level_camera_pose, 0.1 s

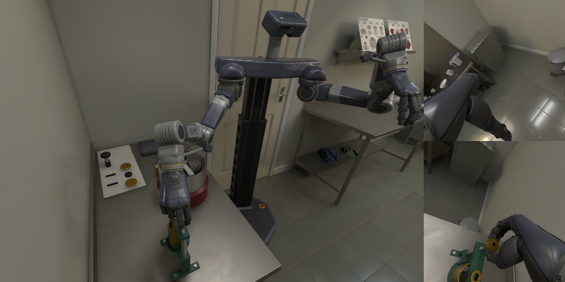R -64 467 385, 0 100 0, 23 0 -97, 22, tips 15 28 124, 24 64 125, 6 66 125, -10 43 56, -22 42 51. L 607 235 638, 0 100 0, -12 0 99, 96, tips 15 12 123, 21 -106 124, 4 -106 125, -13 -107 122, -28 -104 102. Base. Camera 734, 2 49 87, 100 -4 0
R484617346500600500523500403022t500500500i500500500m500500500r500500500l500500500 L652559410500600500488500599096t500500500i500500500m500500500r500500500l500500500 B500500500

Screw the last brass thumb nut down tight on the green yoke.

R484618346500600500523500403007t501517495i498490497m500491496l501499501 L652559409
